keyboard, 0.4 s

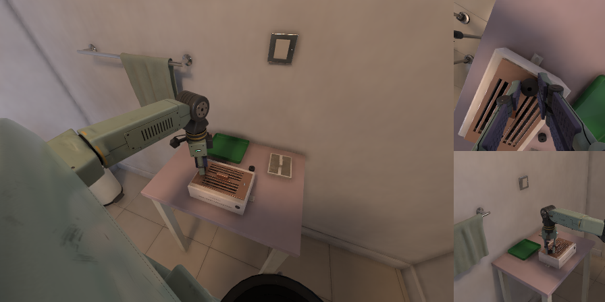R -93 455 403, 0 100 0, -14 0 99, 25. Base. Camera 556, 0 68 73, 100 0 0

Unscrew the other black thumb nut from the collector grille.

> a1 s1 q23 x3
